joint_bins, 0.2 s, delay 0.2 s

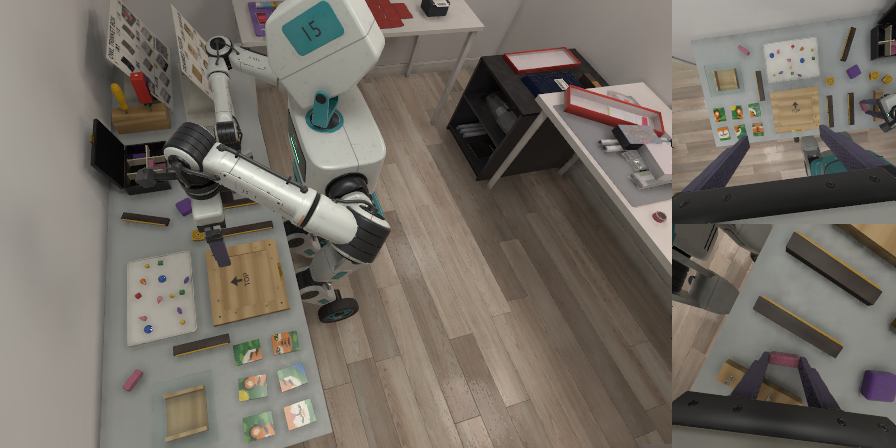R joints 91 43 -104 129 -98 79 -24, 324 -146 30, 0 0 -100, 93 36 0, 54. L joints -18 141 49 87 139 -107 35, 379 275 425, 0 0 -100, 0 -100 0, 128. Torso joints 304. Base. Camera 320 694 1121, -23 -47 -85, -95 29 10

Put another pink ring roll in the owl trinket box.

139 131 139 129 147 138 129 95 128 128 128 128 128 128 128 255 128 128 128 128
